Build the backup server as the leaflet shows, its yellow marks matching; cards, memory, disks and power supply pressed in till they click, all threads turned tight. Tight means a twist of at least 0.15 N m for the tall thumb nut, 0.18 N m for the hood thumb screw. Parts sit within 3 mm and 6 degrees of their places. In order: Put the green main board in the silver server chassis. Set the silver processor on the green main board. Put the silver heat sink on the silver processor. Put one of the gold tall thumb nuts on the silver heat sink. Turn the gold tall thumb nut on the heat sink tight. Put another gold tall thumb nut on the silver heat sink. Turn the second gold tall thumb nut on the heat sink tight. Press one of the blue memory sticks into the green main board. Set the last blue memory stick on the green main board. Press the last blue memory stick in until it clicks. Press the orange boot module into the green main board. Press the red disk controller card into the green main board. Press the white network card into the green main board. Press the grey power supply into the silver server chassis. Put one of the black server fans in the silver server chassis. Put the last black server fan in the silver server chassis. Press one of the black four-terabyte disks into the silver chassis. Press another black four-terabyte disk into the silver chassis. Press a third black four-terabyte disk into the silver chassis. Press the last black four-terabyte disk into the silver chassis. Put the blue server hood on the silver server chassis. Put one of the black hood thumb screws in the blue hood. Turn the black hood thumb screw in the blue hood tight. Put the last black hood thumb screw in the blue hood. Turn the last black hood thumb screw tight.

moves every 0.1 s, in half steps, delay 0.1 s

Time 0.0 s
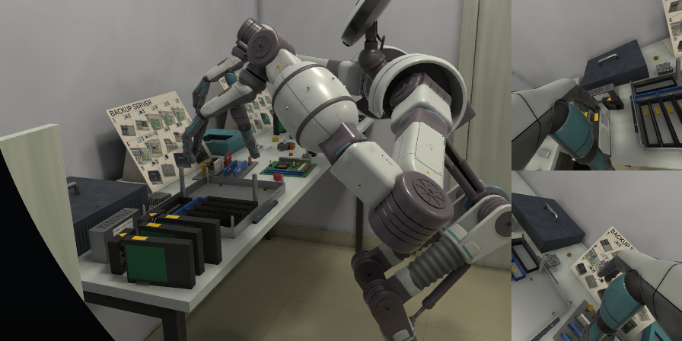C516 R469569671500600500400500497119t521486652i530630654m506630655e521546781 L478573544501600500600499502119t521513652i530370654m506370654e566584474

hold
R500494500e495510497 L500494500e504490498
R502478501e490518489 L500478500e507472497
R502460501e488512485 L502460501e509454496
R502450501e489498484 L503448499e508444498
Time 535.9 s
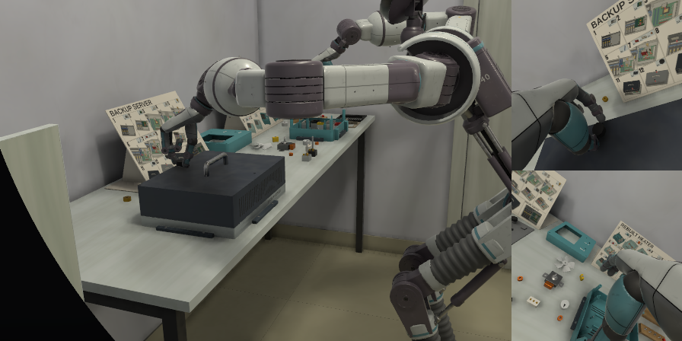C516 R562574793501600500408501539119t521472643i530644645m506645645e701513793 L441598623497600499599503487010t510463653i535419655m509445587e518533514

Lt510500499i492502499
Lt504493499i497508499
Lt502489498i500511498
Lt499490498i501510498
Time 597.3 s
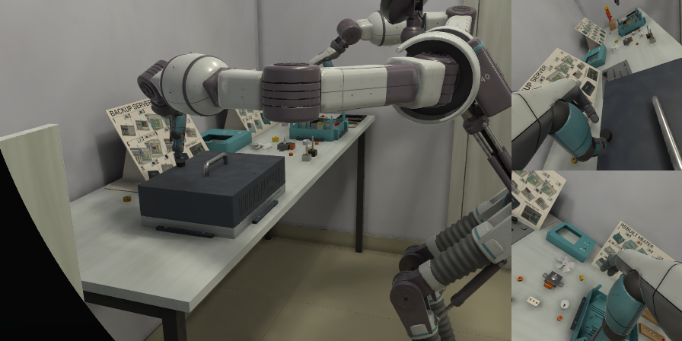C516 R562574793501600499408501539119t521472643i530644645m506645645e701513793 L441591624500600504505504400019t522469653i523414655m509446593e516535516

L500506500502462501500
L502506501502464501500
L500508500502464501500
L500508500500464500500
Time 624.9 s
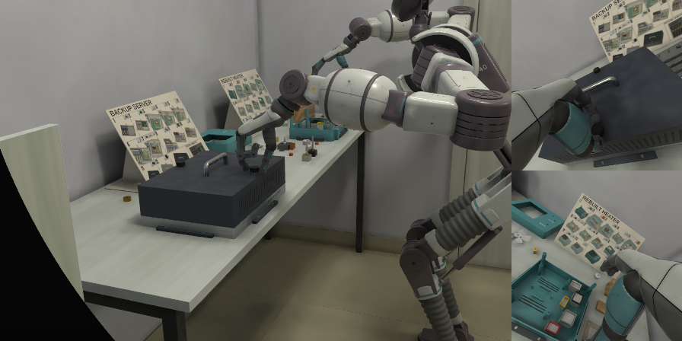C516 R584574851501600500408501539119t521472643i530644645m506645645e723513851 L496598601495600501599505485015t519465653i526416655m509445588e618555530

Lt502489498i501511498
Lt499491498
Lt498491498i503509498
Lt497491498i504510498
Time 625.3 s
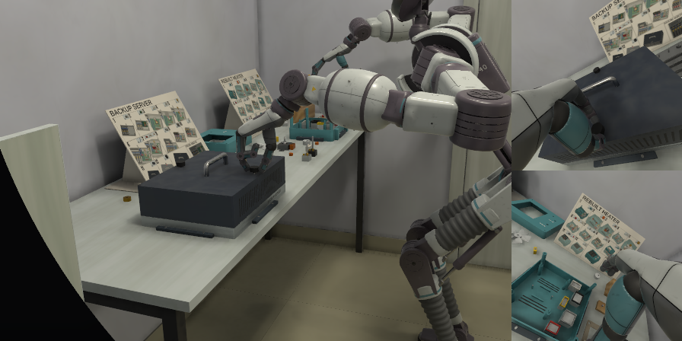C516 R584574851501600500408501539119t521472643i530644645m506645645e723513851 L496598601495600501599505485009t521462652i524419654m509445588e618555530

Lt495490498i505510498
Lt495489498i506511498
Lt495487498i506512498
Lt496486499i505512498
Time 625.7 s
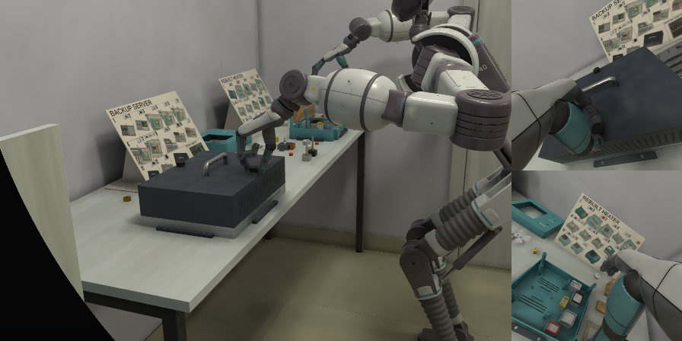C516 R584574851501600500408501539119t521472643i530644645m506645645e723513851 L496598602495600501599505485008t515461653i529421654m509445588e618555530

Lt498486499i503512498
Lt500487499i501511498
Lt497497500i503501500
Lt495500500i504498500
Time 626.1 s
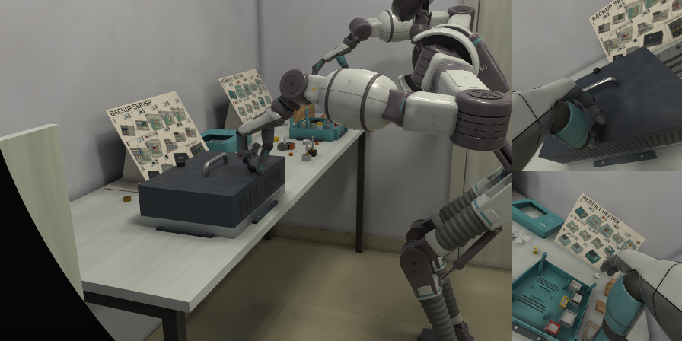C516 R584574851501600500408501539119t521472643i530644645m506645645e723513851 L496598602495600501599505485000t507455653i538427655m509445588e618555530

Lt496502500i503496500
L498502499t502505500i499494500
Lt509509500i491491500
Lt516509499i485491500
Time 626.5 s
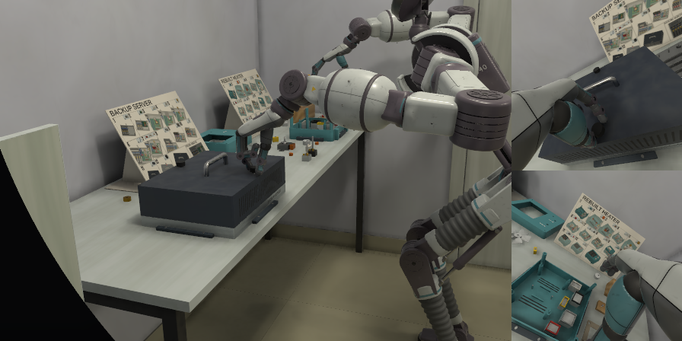C516 R584574851501600500408501539119t521472643i530644645m506645645e723513851 L496598601495600501599505485002t503457653i541424655m509445588e618555530

Lt515507499i485494500
Lt510501499i491501499
Lt505494499i497507499
Lt502489498i500511498
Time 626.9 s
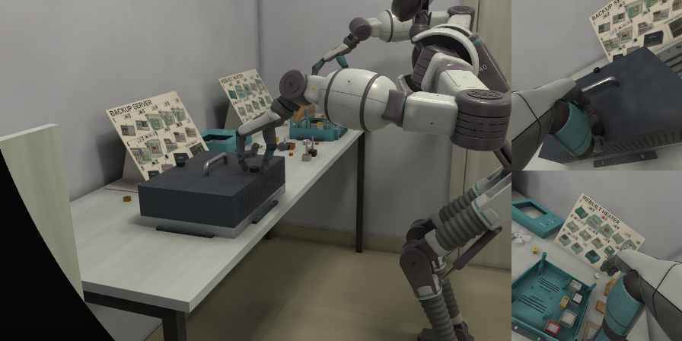C516 R584574851501600500408501539119t521472643i530644645m506645645e723513851 L496598601495600501599505485015t520465653i524415655m509445588e618555530

Lt499490498i501510498
Li502509498
Lt497491498i503509498
Lt496490498i505510498
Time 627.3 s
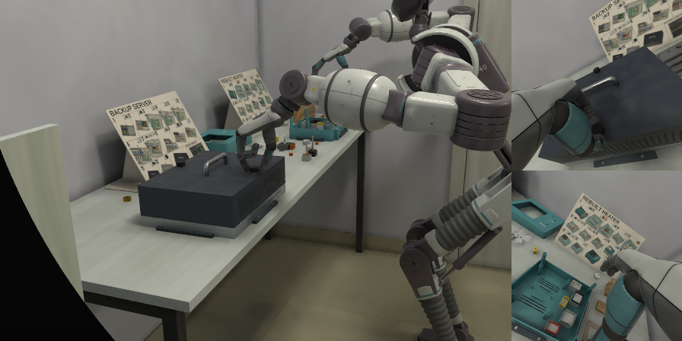C516 R584574851501600500408501539119t521472643i530644645m506645645e723513851 L496598601495600501599505485009t521462652i524419654m509445588e618555530

Lt495489498i506510498
Lt494488498i506511498
Lt495487499i505512498
Lt497486499i504512498
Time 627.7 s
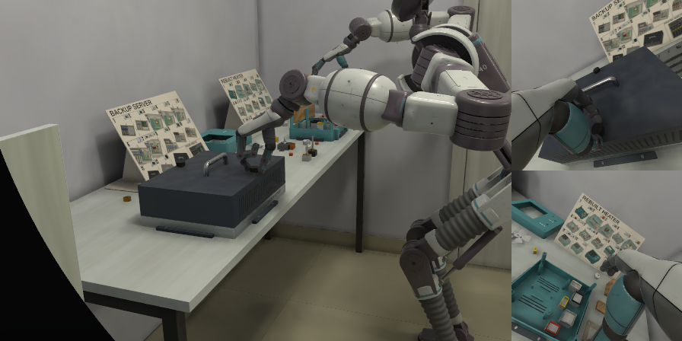C516 R584574851501600500408501539119t521472643i530644645m506645645e723513851 L496598602495600501599505485007t514460653i531422655m509445588e618555530

Lt499486499i502512498
Lt496496500i503503500
Lt496499499i504499499
Lt496501499i505498499
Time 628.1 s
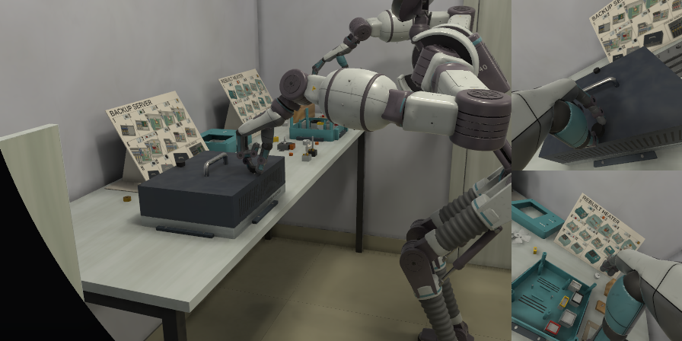C516 R584574851501600500408501539119t521472643i530644645m506645645e723513851 L496597602495600501599505485000t506455653i538427655m509445588e618555530

Lt499503500i501495500
Lt506508500i494492500
Lt514510500i487491500
Lt517508500i484493500
